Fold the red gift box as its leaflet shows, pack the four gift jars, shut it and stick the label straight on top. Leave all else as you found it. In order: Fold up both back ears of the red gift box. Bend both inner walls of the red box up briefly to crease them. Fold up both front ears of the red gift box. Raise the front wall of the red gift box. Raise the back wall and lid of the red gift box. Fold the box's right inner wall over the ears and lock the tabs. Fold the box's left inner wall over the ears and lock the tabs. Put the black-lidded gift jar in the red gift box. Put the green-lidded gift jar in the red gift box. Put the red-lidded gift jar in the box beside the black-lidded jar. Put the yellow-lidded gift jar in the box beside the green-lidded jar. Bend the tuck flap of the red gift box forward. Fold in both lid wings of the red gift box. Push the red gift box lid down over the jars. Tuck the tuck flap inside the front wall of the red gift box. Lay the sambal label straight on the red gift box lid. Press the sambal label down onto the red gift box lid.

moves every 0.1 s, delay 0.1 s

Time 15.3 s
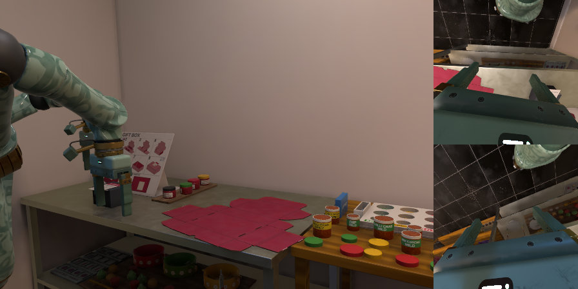C508 R443565457500600501429500570110e419483393 L405558537500600500429500570110e346495577

hold
R499497500 L499496500
R499489499e500494497 L499489499e497489497
R499480499e501487495 L499480499e496479494
R499474499e501481495 L499474499e495474492
R499474499e500481497 L499474499e495475493
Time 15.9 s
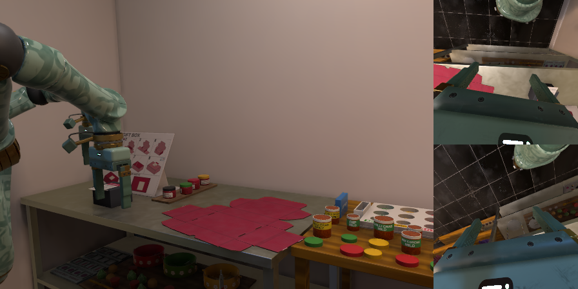C508 R443559456500600501429500570110e419481392 L405552536500600500429500570110e345490576

R500479500500500500500e501482498 L500479500e496479495
R500481501e503483498 L500481501e497481495
R500483501e505483499 L500483501e498481496
R500488500e506485500 L500488500e499485497
R500496500e504493501
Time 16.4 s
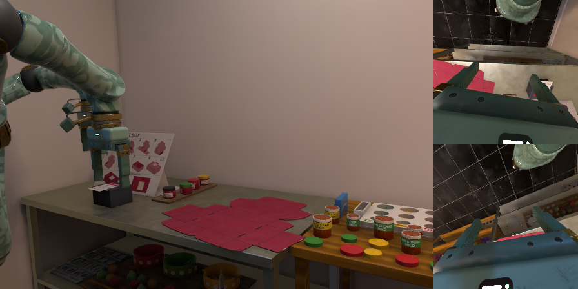C508 R443549457500600501429500570110e420471391 L405541537500600500429500570110e343479573

hold
L500501501
hold
hold
L499499499
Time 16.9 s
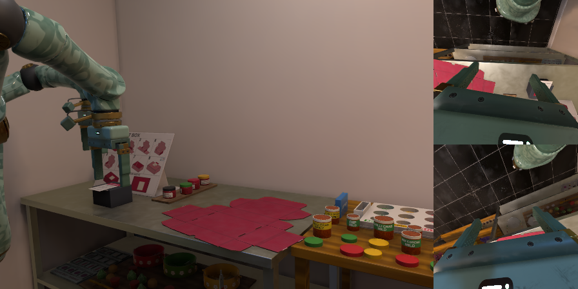C508 R443549457501600501429500570110e421470391 L405541537500600500429500570110e343477573

L500500497499499500500
L501500494496497500500e500500500
L501500489493494499500e499501502
L501500484490491499500e499502503
L501501479487489499500e499502503
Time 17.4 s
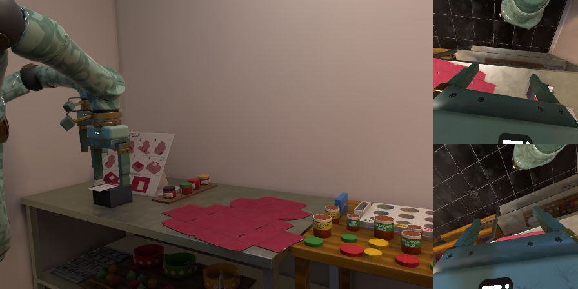C508 R443548457501600501429500570110e421469391 L406541533501600493425505566110e343477573

L503499475484485500500e499504504
L504497470481482501500e498506506
R500499500 L506493467478478502500e499507506
L507488464475475504500e497508508
L509483463471472506500e496508509
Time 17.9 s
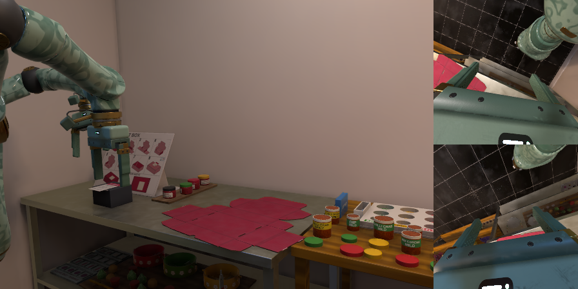C508 R443548457501600501429500570110e421469391 L408540519507593463408521534110e343480575

L513478463468468510500e497510509
L517472466465465514500e498510508
L521466471462463518500e497511509
L525462479460461521500e495510510
L530460489457459526500e495513511
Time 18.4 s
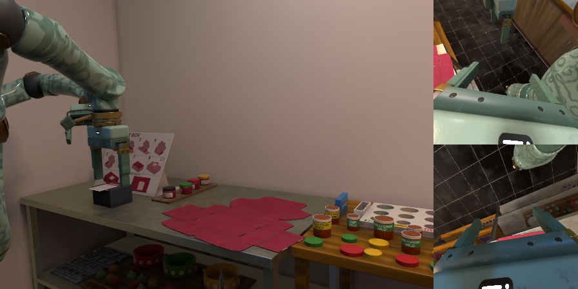C508 R443548457500600501429500570110e421469391 L417526502526560425406498466110e341484579

L535461500454458530500e495514511
L538464512452458534500
L540471525450458536500
L539481537448458539500
L537494547447459540500
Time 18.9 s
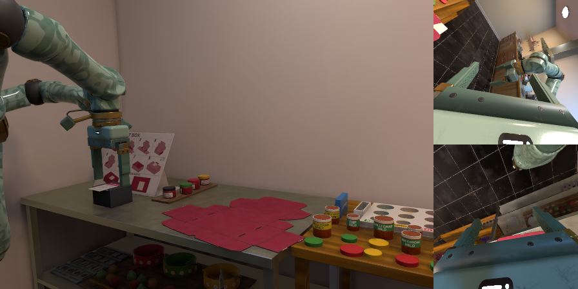C508 R443548457501600501429500570110e421469391 L436509507564519426470417453110e339490584

L532507555446459541500
L525522558446459540500
L515535559448459540500
L504546557450459539500e495513507
L493554555452458538500
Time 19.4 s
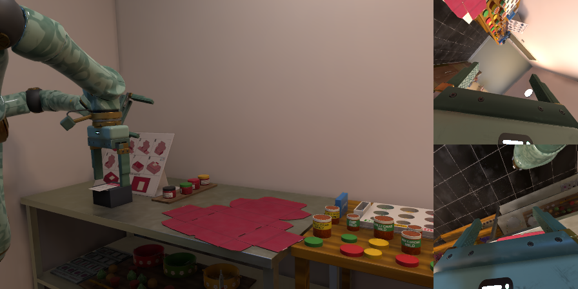C508 R443548457501600501429500570110e421469391 L448519536592524469537422550110e336497588

L481562553455457537500
L471565553461457536500
L461567551467457535500e489516509
L453565548472458533500e487521510
L447561542477461531500e485522510
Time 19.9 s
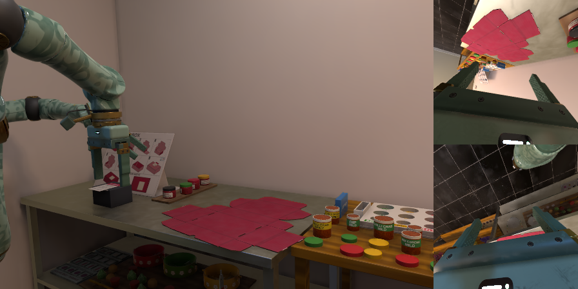C508 R443548457501600501429500570110e421469391 L434551562572569503498497600110e331505593

L445554536481465529500e486519508
L444547528484469528500e487517507
L446539521487473525500e488515506
L450531515490477523500e488514505
L455524510492480520500e491512503
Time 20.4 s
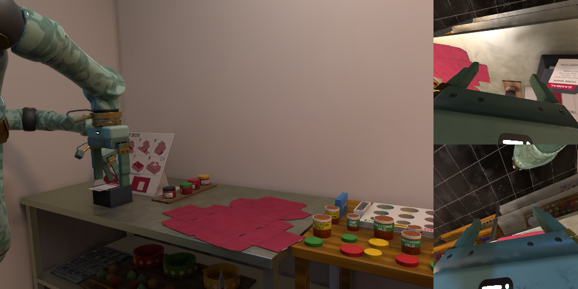C508 R443548457500600501429500570110e421470391 L406576577529595507442512580110e323515597

L461519507494484517500e493510502
L468515505495488514500e493508502
L475510504496490511500e494505502
L483507502497493508500e497504501
L490504501499496505500e499503500
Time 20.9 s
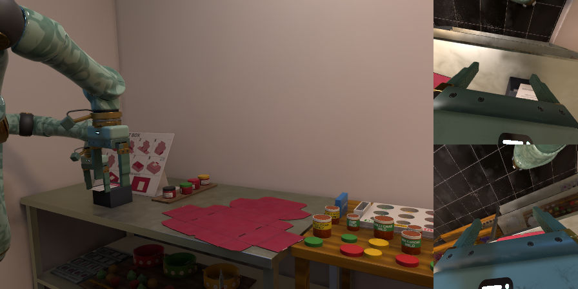C508 R443548457500600501429500570110e421469391 L389584579503600501422502562110e318520599

hold
L498499500
hold
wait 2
R499500501501501501500
R498500504503503502500
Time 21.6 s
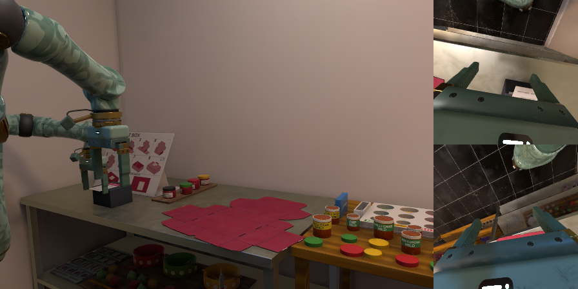C508 R443548457501600501429500570110e421469391 L387585580500600500421500561110e318520599

R496501509505506503500e502505497
R495501514509510505500e502507496
R494500520512515508500e502510494 L500500500
R493498525516519512500e503514493
R493496530518523515500e504517492
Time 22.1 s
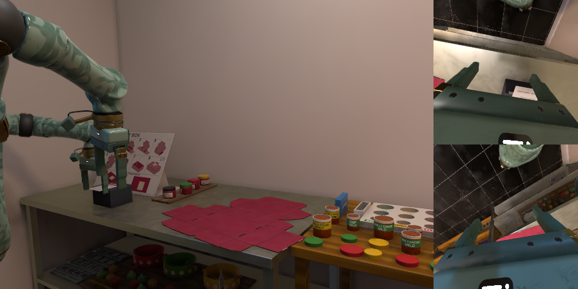C508 R441549462493599513440485579110e422473390 L387585580500600500421500561110e318520599

R494492536520526518500e505520491
R496487540522530522500e506523492
R501481544523533526500e507525492
R507475546524536531500e509528493
R513471546524538537500
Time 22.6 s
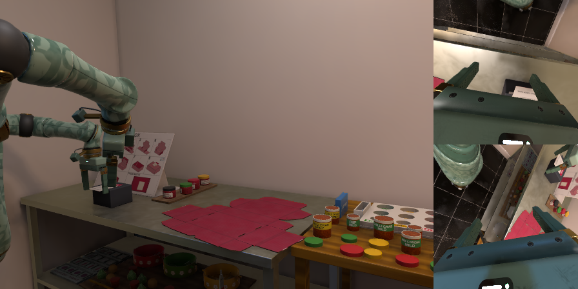C508 R438544481477581554496444582110e425483386 L387585580500600500421500561110e318521599

R522466544524540543500
R531466540523540548500
R540467536522540553500
R548473532522539558500
R554482526520537562500
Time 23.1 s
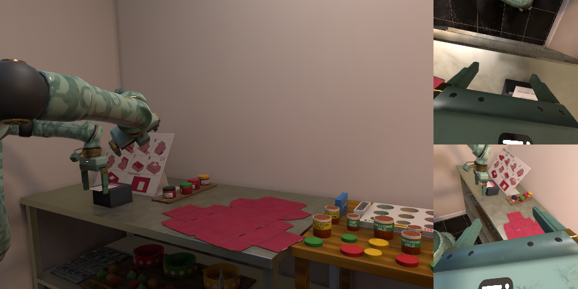C508 R451528503485533593585456529110e431499386 L387585580500600500421500561110e318521599

R558495522519535566500
R557509520517533569500
R552525519514531570500
R545538519511530571500e519526527
R534549520508529569500e519520530
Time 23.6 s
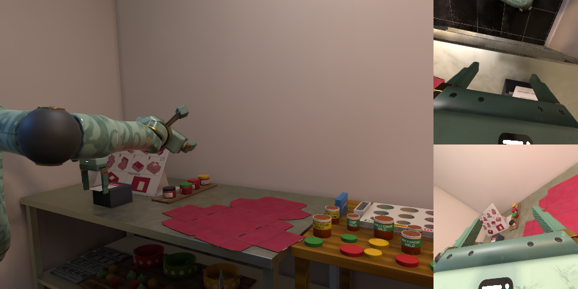C508 R478530515525510596571566474110e440516394 L387585580500600500421500561110e318520599

R521557518505529567500e518516532
R509564516501529564500e517512534
R498566512497529561500e516508536
R490562508494529556500e514505535
R484556503491530550500e513500534
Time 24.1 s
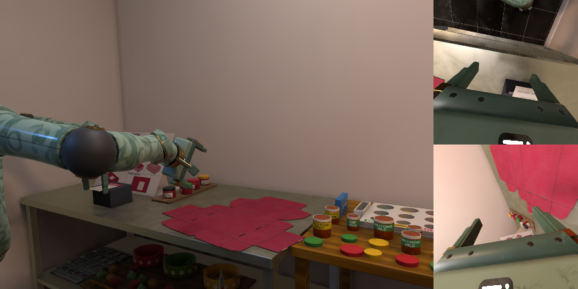C508 R488559524540549578452584472110e449524411 L387585580500600500421500561110e318520599

R481549498488530545500e512494534
R482540492485530539500e510491532
R483530488484529533500e508489530
R484521485484528527500e507486528
R487514484484527523500e505486524
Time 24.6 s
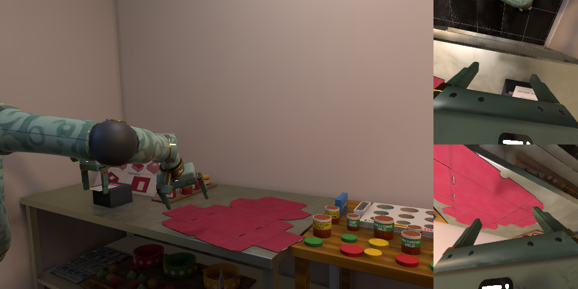C508 R479583522522587544403522505110e454521428 L387585580500600500421500561110e318521599

R489508484484526519500e504486523
R491502485485523515500e503485521
R493498486486520511500e502485518
R495496487488517508500e501487514
R497496489491514506500e501490512
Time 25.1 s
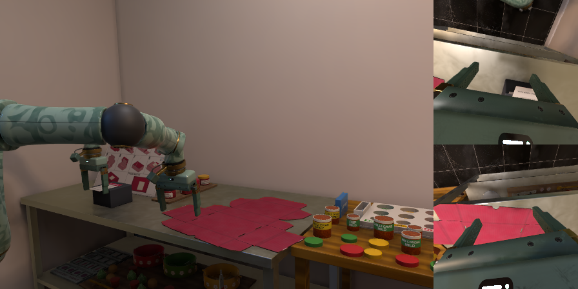C508 R475587514506599512411499546110e455514438 L387585580500600500421500561110e318521599

R498495492493511504500
R498496495495507503500
R498497497497504502500
hold
hold
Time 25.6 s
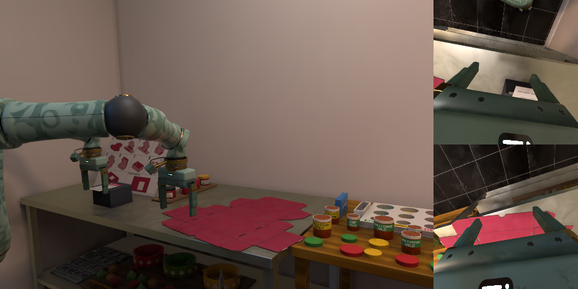C508 R474585510500600500421500561110e456510442 L387585580500600500421500561110e318521599

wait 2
B502499500
B504497499
B506496498
B508494497
B511493497
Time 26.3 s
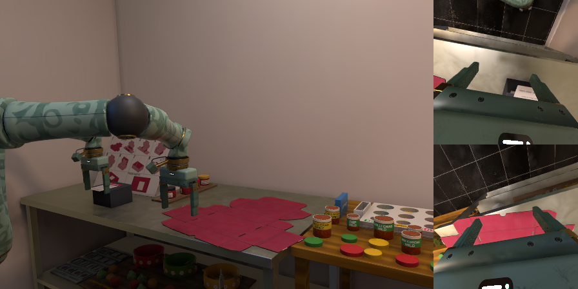C508 R475585510500600500421500561110e457510442 L389585580500600500421500561110e320521599

B513492497
B514491497
B516489496
B518488495
B520487494
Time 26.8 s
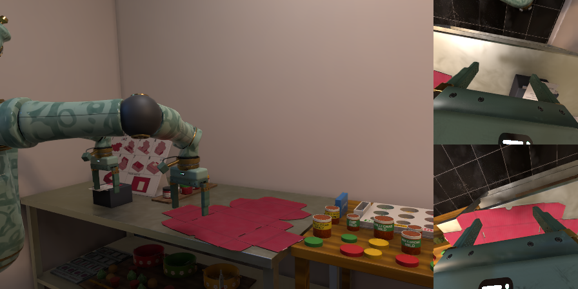C508 R483585510500600500422500562110e465510442 L398585581500600500421500562110e329521601

B521486494
B522485494
B523485494
B524484494
B525483493
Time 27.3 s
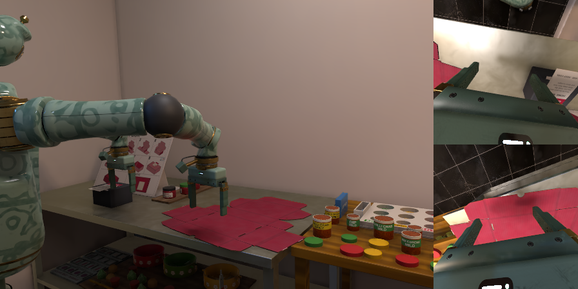C508 R497585509500600500423500564110e477510442 L414585582500600500423500564110e345521603

B526482493
B527482493
B527482493
B528482493
B527482493
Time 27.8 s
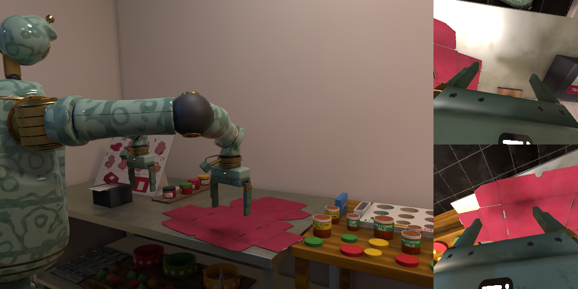C508 R514585508500600500425500566110e492510441 L432585583500600500424500565110e365521606

B527482493
B527482493
B527483493
B526483493
B525484493
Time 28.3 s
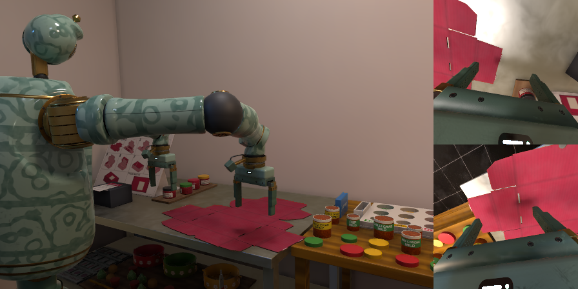C508 R532585507500600500426500568110e508510441 L452585583500600500426500567110e384521608

B523484493
B522485494
B521486495
B520487495
B519488495
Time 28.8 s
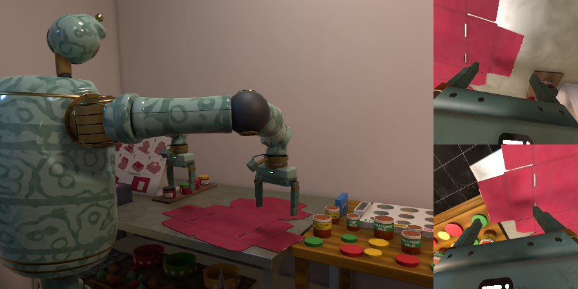C508 R547585505500600500428500569110e521510439 L468585583500600500428500569110e402521610

B517489495
B515490496
B513491496
B511492497
B509494498
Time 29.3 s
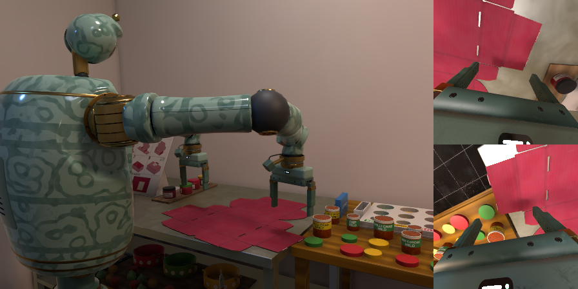C508 R557585503500600500429500571110e531510438 L480585583500600500429500570110e414521611

B507496499
R499499500 B505497499
hold
hold
hold
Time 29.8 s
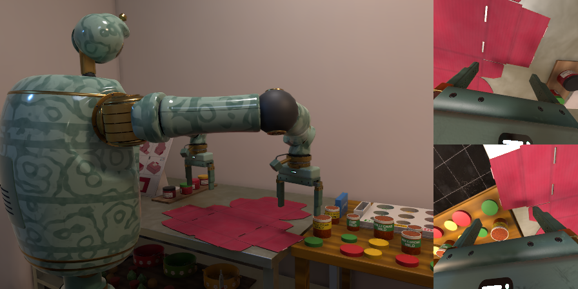C508 R561585503500600500429500571110e534510438 L485585583500600500429500571110e419521611

hold
hold
hold
R502514517500500500460 L505515512500500500460
R504530534500500500460 L509531524500500500460
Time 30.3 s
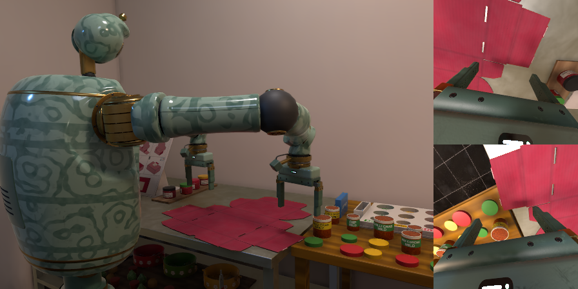C508 R561585503500600500430500571109e534510438 L485585583500600500429500571110e418521611

R504540544500500500460 L511543530500500500460
R504540540500501500460 L510542527500501500460
R503537527500501499460 L506535517500501500460
R501532515501500499470 L502526507500500499460
R500522506501500499500 L501517501501500499500
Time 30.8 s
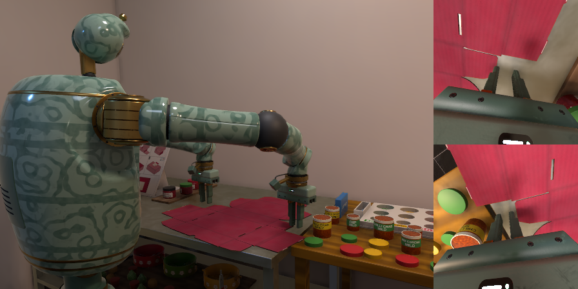C508 R563604521499600499430500571002e533522459 L489604595499600499430500571014e420532608

R500514502 L500511500
R500513501 L501508500
hold
hold
R497508502 L502505498
R495505503 L504502495499500501500
